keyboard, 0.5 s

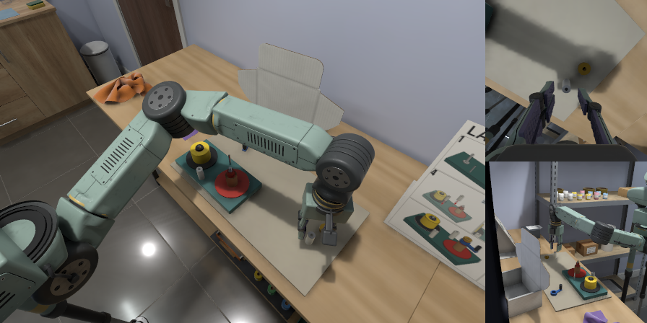R 145 547 240, 0 100 0, 99 0 -17, 42. Base. Camera 629, -3 77 63, 100 4 0

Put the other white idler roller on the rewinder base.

> d1 f10 s1
